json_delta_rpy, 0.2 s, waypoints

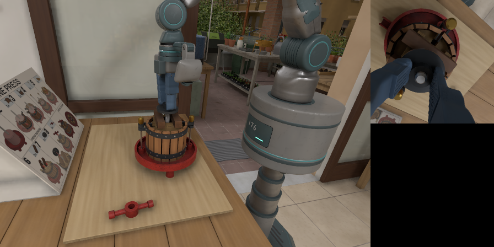R 537 6 227, -1 8 -100, -22 97 8, 31. Base. Camera 730 584 466, -35 -82 -44, -93 36 7

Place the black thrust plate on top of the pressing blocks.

{"arm": {"position": {"x": 0.3, "y": -0.3, "z": -13.3}, "rotation": {"roll": -0.1, "pitch": -0.1, "yaw": 0.0}, "grip": 0.28}}
